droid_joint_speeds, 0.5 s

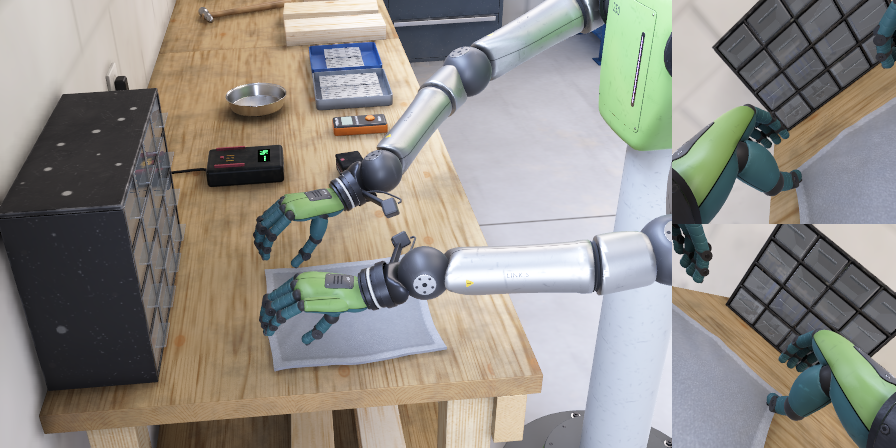R joints 70 -12 -88 40 2 -37 81, 755 187 49, 52 15 -84, 81 24 54, 46, tips 15 17 124, 21 77 125, 4 77 125, -12 79 122, -27 80 109. L joints 49 50 -51 69 58 -16 7, 752 394 59, 54 -9 -84, -83 13 -55, 47, tips 15 -16 125, 21 -77 125, 4 -78 125, -12 -78 122, -27 -80 109. Camera 755 1348 810, -7 -85 -52, -99 11 -4

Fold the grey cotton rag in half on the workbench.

[-0.06, -0.05, 0.00, -0.11, -0.10, 0.07, 0.07, 0.52, 0.000, 0.000, 0.000, 0.000, 0.000, 0.000, 0.000, 0.000, 0.000, 0.000, 0.000, 0.000, 0.000, 0.000, 0.000, -0.05, -0.03, -0.05, -0.08, 0.05, 0.12, -0.06, 0.51, 0.000, 0.000, 0.000, 0.000, 0.000, 0.000, 0.000, 0.000, 0.000, 0.000, 0.000, 0.000, 0.000, 0.000, 0.000]
